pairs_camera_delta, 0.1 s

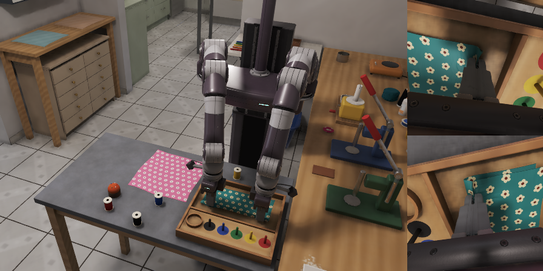R 27 239 1239, -3 82 57, 35 -53 77, 2. L 198 281 1189, -3 82 57, -34 53 -78, 3. Base. Camera 1783, 3 -82 -57

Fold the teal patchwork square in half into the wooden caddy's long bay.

R: position x=+0 y=+1 z=-2 grip=+12 | L: position x=+0 y=+1 z=-2 grip=+11 | base forward=+0 left=+0 turn_left=+0.0
